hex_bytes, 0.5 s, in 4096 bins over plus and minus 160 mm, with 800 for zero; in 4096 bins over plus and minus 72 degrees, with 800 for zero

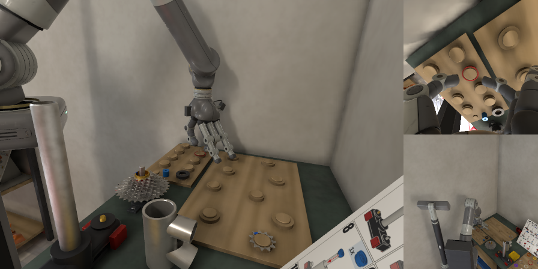R 7 279 701, 0 100 0, 60 0 -80, 45, tips 0 -35 158, 30 123 158, 0 33 160, -30 123 158. Camera 320, 1 31 95, 100 -4 0

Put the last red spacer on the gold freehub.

7F580A90B800800800B53800800800800800800800800800800800800
